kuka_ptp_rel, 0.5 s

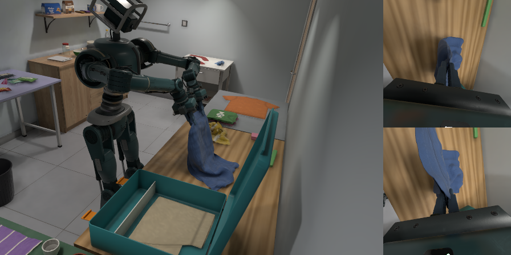R joints 100 36 -108 110 -110 57 -11, 508 -82 1062, 43 21 -88, 90 -1 43, 7. L joints 79 29 -83 107 -123 87 152, 502 72 1056, 42 -2 -91, 88 -25 41, 6. Torso joints 502. Base. Camera 882 -1253 1646, -28 85 -45, 93 35 9

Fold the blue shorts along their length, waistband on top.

R: PTP_REL {A1 -0.40, A2 0.78, A3 -1.79, A4 3.69, A5 -1.00, A6 -0.13, A7 3.16}
R: GRIP(7.7)
L: PTP_REL {A1 -1.76, A2 0.96, A3 -0.85, A4 4.07, A5 -0.31, A6 0.84, A7 3.04}
L: GRIP(4.4)
